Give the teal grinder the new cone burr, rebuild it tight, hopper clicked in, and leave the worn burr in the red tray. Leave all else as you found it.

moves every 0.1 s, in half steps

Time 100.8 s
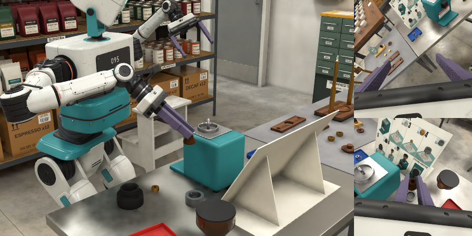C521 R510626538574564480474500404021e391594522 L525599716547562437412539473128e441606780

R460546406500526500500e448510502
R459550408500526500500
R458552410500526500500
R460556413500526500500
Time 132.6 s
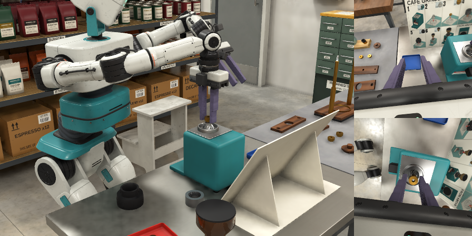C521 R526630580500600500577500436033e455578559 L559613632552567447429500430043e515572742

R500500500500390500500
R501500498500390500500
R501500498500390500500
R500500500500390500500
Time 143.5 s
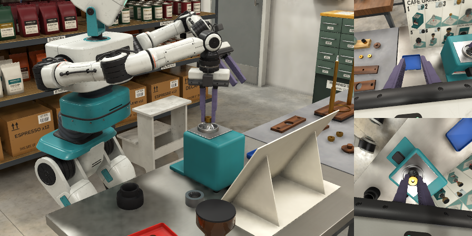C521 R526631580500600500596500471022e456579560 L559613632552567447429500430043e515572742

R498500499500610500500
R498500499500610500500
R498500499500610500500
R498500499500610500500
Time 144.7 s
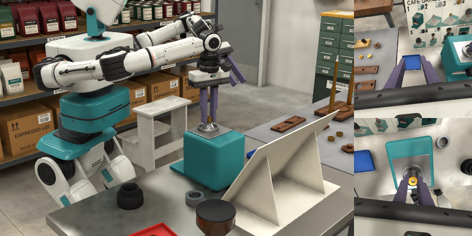C521 R526631580500600500406500466022e455577559 L559613632552567447429500430043e515572742

R497500501500610500500
R497500501500610500500
R499500502500610500500
R499500502500606500500
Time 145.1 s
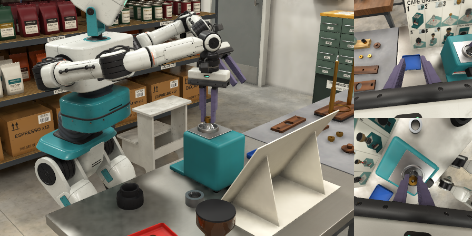C521 R526631580500600500412500547022e455576559 L559613632552567447429500430043e515572742

R499500502500590500500
R499500502500570500511
R499500502500540500500
R500500500500514500500
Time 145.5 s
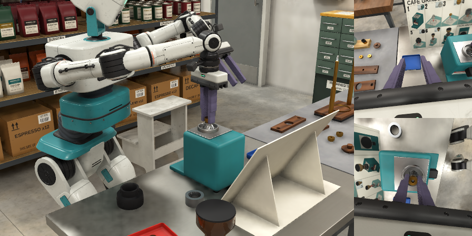C521 R526631580500600500440500580022e455576560 L559613632552567447429500430043e515572742

hold
hold
R500500500500500500500
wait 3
R500500500500454500500
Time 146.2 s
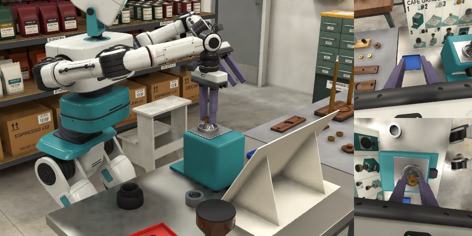C521 R526631580500600500436500577033e455576560 L559613632552567447429500430043e515572742

R500500500500408500500
R500502500500392500500
R500500500500390500500
R500500500500390500500
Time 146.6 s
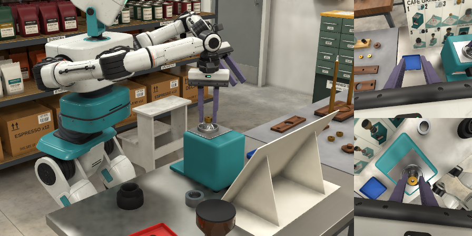C521 R526631580500600500400500506033e455577559 L559613632552567447429500430043e515572742

R500500500500390500500
R500500500500390500500
R500500500500390500500
R500500500500390500500
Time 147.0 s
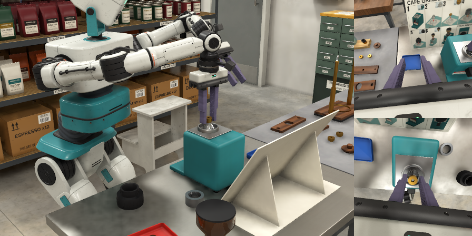C521 R526631580500600500428500430033e455578559 L559613632552567447429500430043e515572742

R500500500500390500500
R500500500500390500500
R500500500500390500500
R500500500500392500500
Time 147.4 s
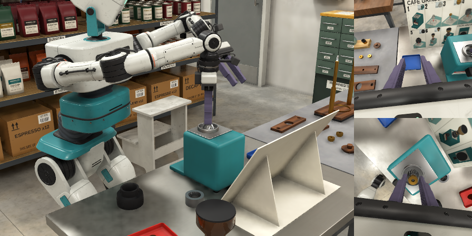C521 R526631580500600500504500400033e455578559 L559613632552567447429500430043e515572742

R502500501500392500500
R502500501500390500500
R500500500500390500500
R498500499500390500500
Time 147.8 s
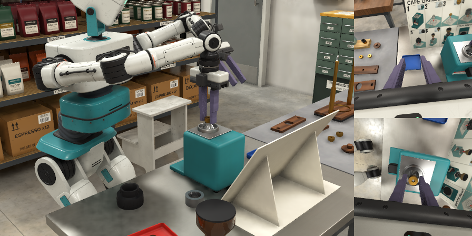C521 R526631580500600500576500435033e455579559 L559613632552567447429500430043e515572742

R500500500500390500500
R500500500500390500500
R500500500500390500500
R501500498500390500500
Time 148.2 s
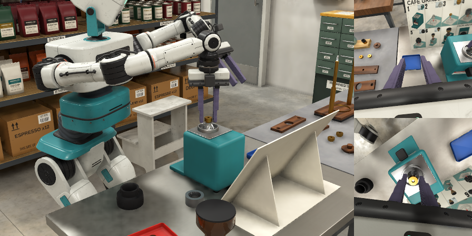C521 R526631580500600500599500513033e455580559 L559613632552567447429500430043e515572742

R500500500500392500500
R500500500499392502500
R500500500499390502500
R500500500500390500500
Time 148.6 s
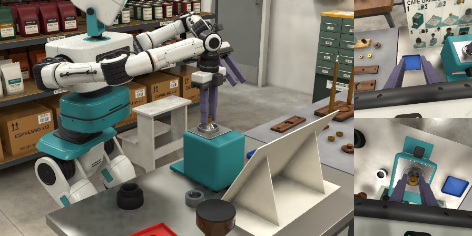C521 R526631580500600500557500582033e456580559 L559613632552567447429500430043e515572742

R500500500500392500500
R500500500500406500500
R499500502500428500480
R500500500498458499500
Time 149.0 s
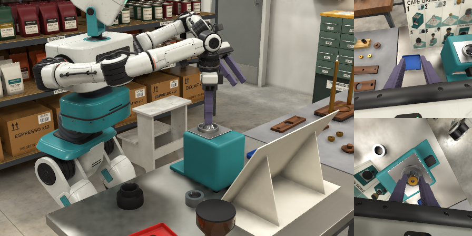C521 R526631580500600500498500600033e456580559 L559613632552567447429500430043e515572742

R500500500500484500500
hold
hold
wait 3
R500502500500546500500
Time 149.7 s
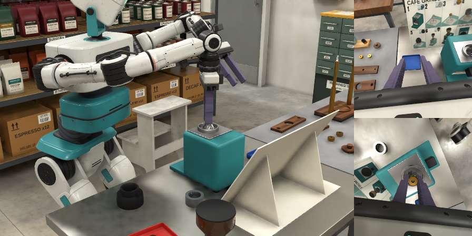C521 R526631580500600500494500600023e456580559 L559613632552567447429500430043e515572742

R500502500500592500500
R500502500500610500500
R500502500500610500500
R500502500500610500500
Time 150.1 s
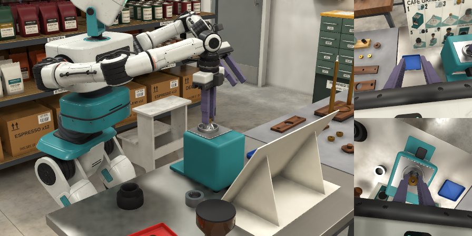C521 R526631580500600500565500576023e456580559 L559613632552567447429500430043e515572742

R500502500500610500500
R501502498500610500500
R501502498500610500500
R499502497500610500500
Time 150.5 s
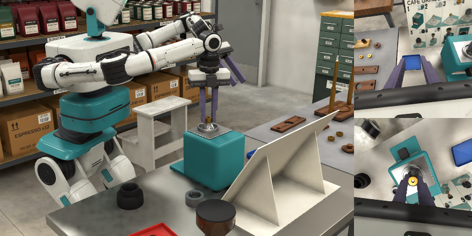C521 R526631580500600500600500503023e456580559 L559613632552567447429500430043e515572742

R499502497500610500500
R498502499500610500500
R498502499500610500500
R498502499500610500500
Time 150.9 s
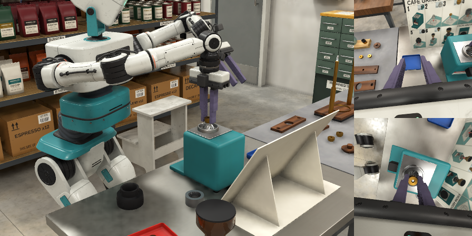C521 R526631580500600500570500428023e455579559 L559613632552567447429500430043e515572742

R498502499500610500500
R498502499500610500500
R498502499500610500500
R498502499500610500500
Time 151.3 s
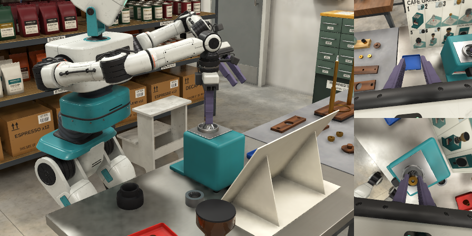C521 R526631580501600500493500400023e455579559 L559613632552567447429500430043e515572742

R498502499500606500500
R497502501500592500500
R497502501502578501500
R497502501502570501500e498492499
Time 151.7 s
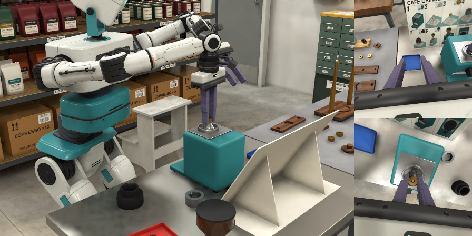C521 R526631580501600500430500429023e455578559 L559613632552567447429500430043e515572742

R498502499499566502500
R498502499499566502500
R498502499500566500500
R498502499500568500500
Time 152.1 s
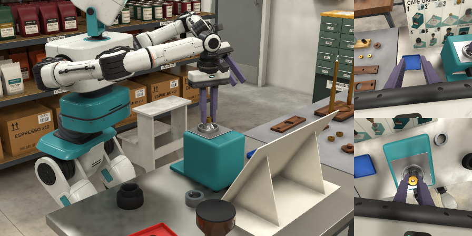C521 R526631580501600500404500471022e455577559 L559613632552567447429500430043e515572742

R498502499500568500500
R498502499500568500500
R498502499502568501500
R499502497502570501500
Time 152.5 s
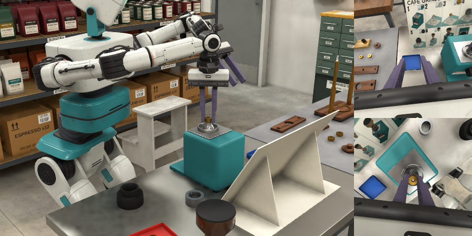C521 R526631580501600500402501520023e455576559 L559613632552567447429500430043e515572742

R499502497499566502500
R498502499499540502500
R500502500500514500500
R498500499500504500500
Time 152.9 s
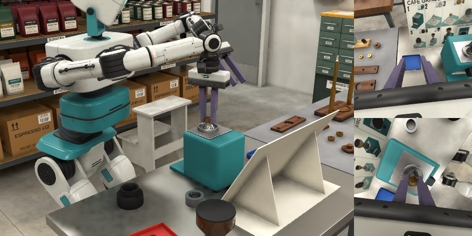C521 R526631580500600500412500548024e455576559 L559613632552567447429500430043e515572742

hold
hold
R500500500500500500521
hold
hold
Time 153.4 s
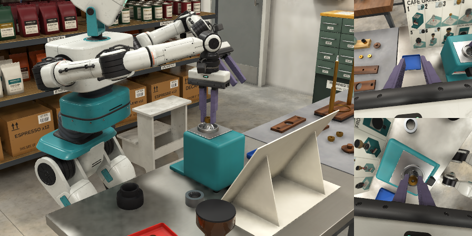C521 R526631580500600500413500548027e455576559 L559613632552567447429500430043e515572742

hold
hold
R500500500
R500498500500500500539
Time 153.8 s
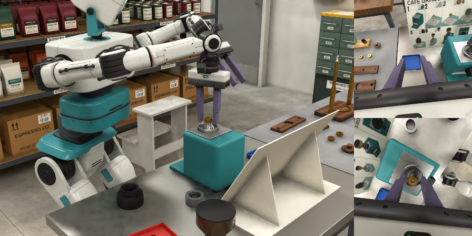C521 R526631580500600500413500548055e455576559 L559613632552567447429500430043e515572742

R500480500
R498464499500498500500
R492468488494488498500
R487484472487476495500
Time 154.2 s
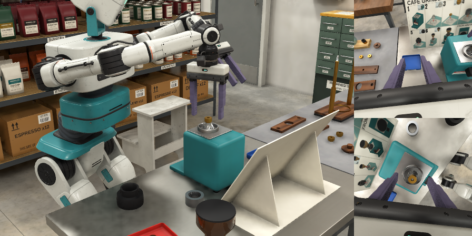C521 R525625578501600497410503543084e454573560 L559613632552567447429500430043e515572742

R477502451480464491500
R468516435474452488500
R465522427471446487500
R465524427471444487500
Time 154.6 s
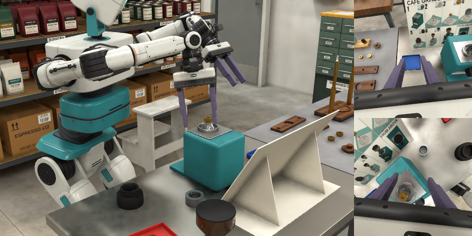C521 R518629564515597480402517505084e443572546 L559613632552567447429500430043e515572742

R464526429470444489500
R464526429470444489500
R466526430471444487500
R467530434471444487500
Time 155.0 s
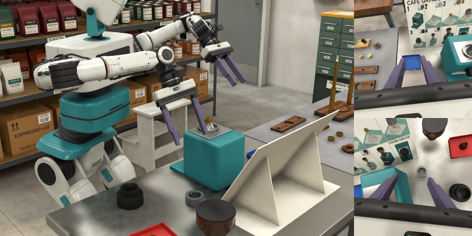C521 R510635548536588469411522459084e424576532 L559613632552567447429500430043e515572742

R470540442468444488500
R476552451468444488500e403538462
R485564465471444487500e412542472
R492572480471444487500e424548481
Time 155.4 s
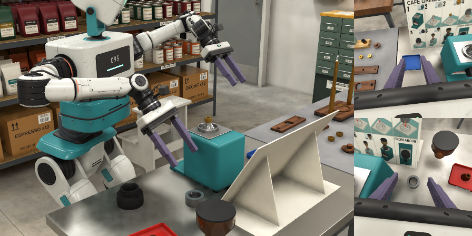C521 R506647539558576470439515422084e404585524 L559613632552567447429500430043e515572742

R499574491471444487500e441546491
R503572499473448488500e452540493
R504556501478458490500
R501538503486472493500
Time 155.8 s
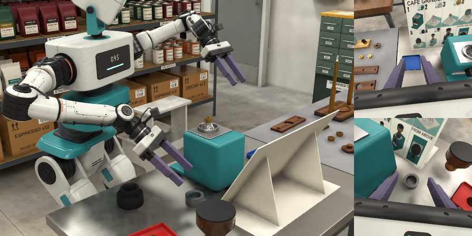C521 R506661538572566480472502404084e393593522 L559613632552567447429500430043e515571742

R500522500492486497500
R501506498
hold
hold
R518514496
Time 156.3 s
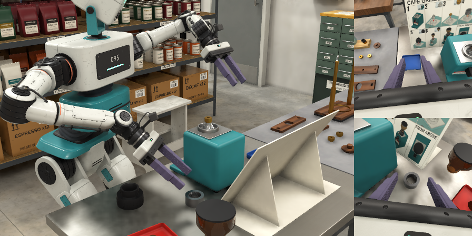C521 R506662538574565481475500403084e392595522 L559613632552567447429500430043e515571742

R536532494
R539550493
R535556492
R519548494
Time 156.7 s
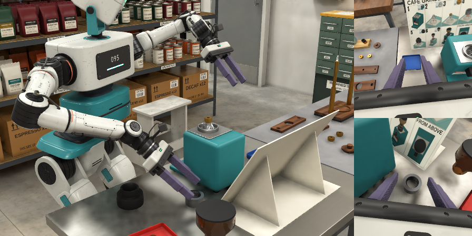C521 R514672537574565481475500403084e400600523 L559613632552567447429500430043e515571742

R505534498
R500518500e504506501
Re502500501
hold
